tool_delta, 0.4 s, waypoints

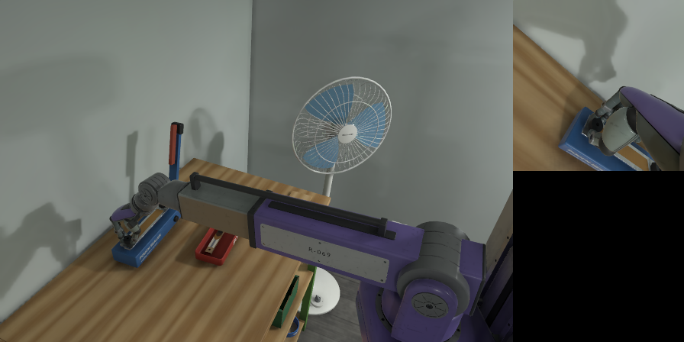R -338 779 795, 1 100 -1, -93 1 38, 16, tips 15 31 121, 23 62 123, 6 63 122, -8 29 65, -17 31 57. Base. Camera 860, 2 56 83, 100 -4 0

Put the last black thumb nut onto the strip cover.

R501500501499500605486t504522491i498488497m500491496r500500499l501500501 B500500500
